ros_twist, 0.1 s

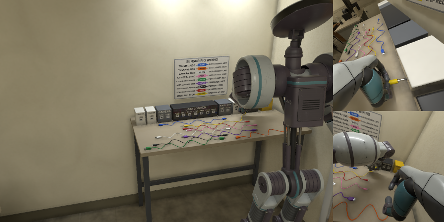R 533 -265 216, 2 26 -97, 100 -7 0, 11, tips 24 36 133, 26 80 135, 8 54 93. L 815 -115 31, 20 -20 -96, 30 -92 25, 0, tips 23 -46 132, 29 -65 135, 9 -55 79. Base. Camera -1092 658 817, 93 -7 -36, -8 -100 -2

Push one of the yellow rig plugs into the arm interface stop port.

right_twist: {linear: {x: 0.000, y: 0.000, z: 0.000}, angular: {x: 0.00, y: 0.00, z: 0.00}}
right_gripper: {position: 0.011}
right_thumb: {thumb_x: 0.000, thumb_y: 0.000, thumb_z: 0.000}
right_index: {index_x: 0.000, index_y: 0.000, index_z: 0.000}
right_middle: {middle_x: 0.000, middle_y: 0.000, middle_z: 0.000}
left_twist: {linear: {x: 0.004, y: 0.000, z: 0.003}, angular: {x: 0.00, y: 0.00, z: 0.00}}
left_gripper: {position: 0.000}
left_thumb: {thumb_x: 0.000, thumb_y: 0.000, thumb_z: 0.000}
left_index: {index_x: 0.000, index_y: 0.000, index_z: 0.000}
left_middle: {middle_x: 0.000, middle_y: 0.000, middle_z: 0.000}
cmd_vel: {linear: {x: 0.000, y: 0.000}, angular: {z: 0.00}}
